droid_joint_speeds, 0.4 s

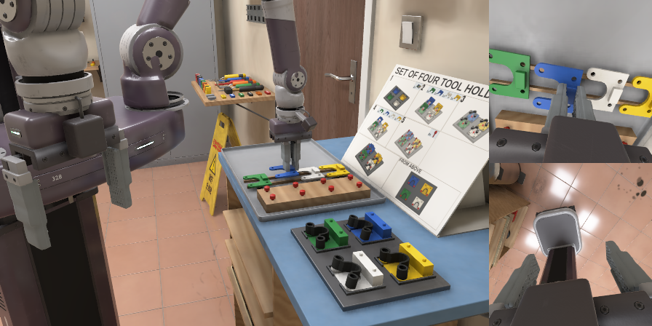R joints -7 -5 23 127 0 35 7, 311 -158 230, 0 0 -100, 0 -100 0, 94. L joints 63 29 37 103 -1 10 77, 207 481 45, 0 1 -100, 65 76 1, 13. Torso joints 784. Base. Camera 706 -377 444, -56 74 -37, 81 59 -4

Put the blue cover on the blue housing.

[-0.01, 0.00, 0.00, 0.00, 0.00, 0.00, 0.01, 0.00, -0.47, -0.22, -0.12, 0.10, -0.01, 0.25, 0.48, 1.00, 0.000, 0.000, 0.000, 0.000]
